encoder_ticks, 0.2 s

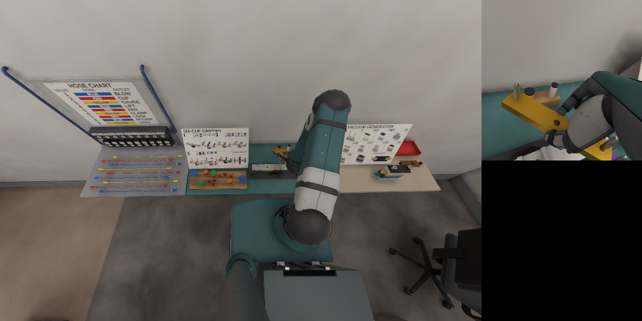R joints 17 67 123 -53 35, 498 -103 147, 28 28 -92, 71 -71 0, 14, tips 15 27 124, 15 67 125, 7 45 63. Torso joints 964. Head 0 62. Camera 5 173 1037, 47 0 -88, 0 -100 0
2244,2806,3448,1450,2451,14,15,27,124,15,67,125,7,45,63,964,2048,2754

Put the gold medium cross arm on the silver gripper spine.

2168,2808,3479,1418,2452,0,16,44,120,17,50,120,7,45,63,964,2049,2754
